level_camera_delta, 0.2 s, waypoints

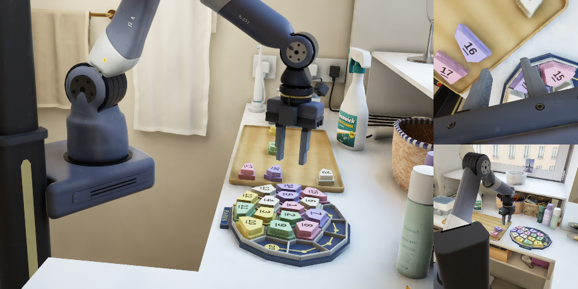R 172 339 1042, 1 100 0, 85 -1 -52, 41. Base. Camera 414, 1 29 96, 100 -4 0

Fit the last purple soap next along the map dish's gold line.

R484505536500502501500 B500500500
